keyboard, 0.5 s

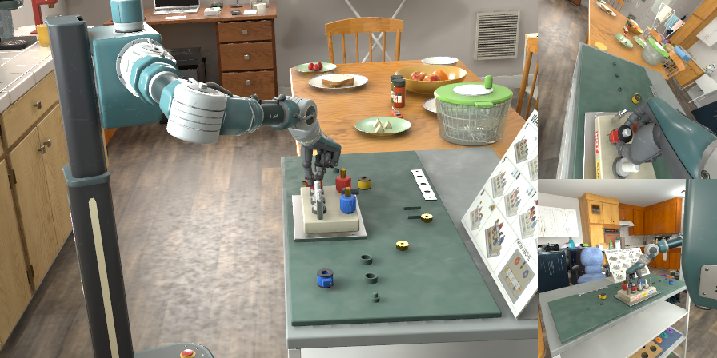R 79 652 1665, -2 100 4, 58 -2 82, 16, tips 15 24 124, 15 65 125, 7 45 63, -10 43 56, -22 42 51. Base. Camera 1548, -2 36 93, 100 5 0

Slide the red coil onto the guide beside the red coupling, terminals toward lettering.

> z2 thumb 1 -10 1 index -1 11 2 ring 0 1 -1
